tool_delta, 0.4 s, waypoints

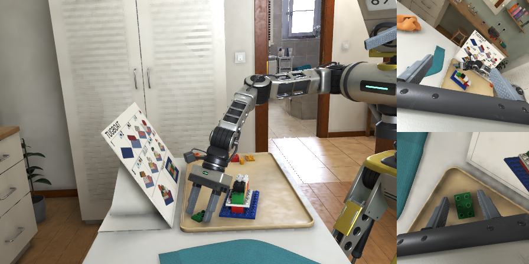R -21 442 818, -36 87 -35, -70 0 71, 54. L 355 48 660, -93 36 7, -9 -42 90, 110. Base. Camera 1263, -1 26 97, 100 5 0

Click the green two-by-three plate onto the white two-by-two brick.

R500500500501500500459 L500500500 B500500500
